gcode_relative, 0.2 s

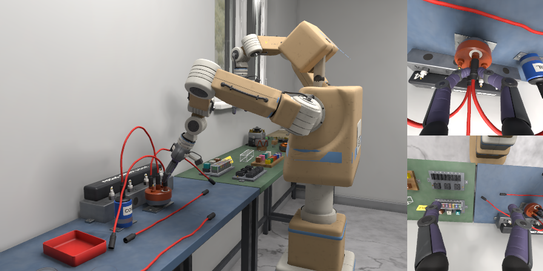R 375 -165 341, 0 0 -100, 0 100 0, 126, tips 0 -74 146, 0 74 147. L 509 242 117, 51 5 -86, -24 97 -8, 9, tips 0 11 144, 0 -14 146. Base. Camera -181 1325 465, 44 -89 -15, -90 -44 0

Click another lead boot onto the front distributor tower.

T1 G91 G1 X-0.4 Y-0.2 Z0.1
T2 G91 G1 X-0.4 Y0.1 Z-8.5 A-0.1 B-0.1 C0.0 S0.0
T2 M100 (index) 0.0 0.0 -1.0
